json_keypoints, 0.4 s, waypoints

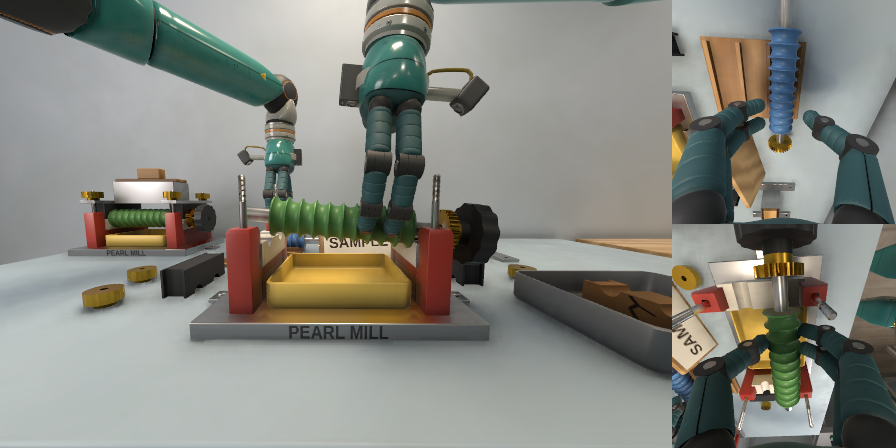R 404 -35 92, -1 10 -100, -100 0 1, 31, tips 0 -24 144, 12 23 146, -12 24 146. L 651 117 78, 1 0 -100, 100 1 1, 42, tips 0 30 145, 12 -29 147, -12 -29 147. Base. Head 1 6. Camera 187 1 106, 99 1 -10, 1 -100 0
{"right": {"points": [404.8, -46.7, 211.3, 429.6, -35.1, 91.8, 378.8, -35.0, 92.0], "thumb": [0.0, -24.5, 144.4], "index": [11.5, 23.4, 145.8], "middle": [-11.5, 23.6, 145.7]}, "left": {"points": [649.2, 117.6, 197.6, 681.5, 117.6, 78.0, 619.7, 117.1, 77.3], "thumb": [0.0, 30.2, 145.4], "index": [11.5, -28.5, 146.7], "middle": [-11.5, -28.9, 146.8]}, "base": [0.0, 0.0, 0.000], "head": [0.012, 0.101]}

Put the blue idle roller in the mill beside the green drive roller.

{"right": {"points": [404.1, -39.4, 204.2, 421.6, -34.0, 84.2, 385.5, -33.9, 84.4], "thumb": [0.0, 13.9, 124.3], "index": [11.5, -11.2, 128.2], "middle": [-11.5, -9.9, 129.9]}, "left": {"points": [649.0, 117.8, 197.9, 681.5, 117.7, 78.3, 619.4, 117.3, 77.5], "thumb": [0.0, 29.5, 145.4], "index": [11.5, -28.8, 146.7], "middle": [-11.5, -28.7, 146.8]}, "head": [0.009, 0.101]}
